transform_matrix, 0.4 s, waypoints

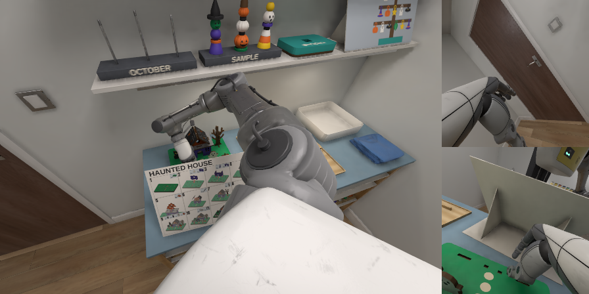R 461 -433 901, -23 -18 -96, -75 66 6, 8, tips 16 33 134, 17 68 135, 7 48 79, -11 43 71. L 520 354 1042, 46 0 -89, -89 1 -46, 104, tips 9 10 133, 25 -112 135, 6 -113 135, -11 -113 131. Base. Head -58 47. Camera 96 -68 1569, 36 -58 -73, -85 -53 0
right matrix: -0.619 -0.750 -0.233 0.461 -0.732 0.658 -0.175 -0.433 0.285 0.062 -0.957 0.901; gripper: 0.008; thumb: 0.016 0.033 0.134; index: 0.017 0.068 0.135; middle: 0.007 0.048 0.079; ring: -0.011 0.043 0.071
left matrix: -0.005 -0.885 0.465 0.520 -1.000 0.005 -0.001 0.354 -0.002 -0.465 -0.886 1.042; gripper: 0.104; thumb: 0.009 0.010 0.133; index: 0.025 -0.112 0.135; middle: 0.006 -0.113 0.135; ring: -0.011 -0.113 0.131
base: 0.000 0.000 0.000
head: -1.014 0.821

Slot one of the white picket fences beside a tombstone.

right matrix: -0.630 -0.756 -0.177 0.336 -0.751 0.651 -0.110 -0.542 0.199 0.063 -0.978 0.907; index: 0.017 0.067 0.135; middle: 0.007 0.047 0.079
left matrix: -0.004 -0.886 0.464 0.520 -1.000 0.005 0.000 0.354 -0.002 -0.464 -0.886 1.042
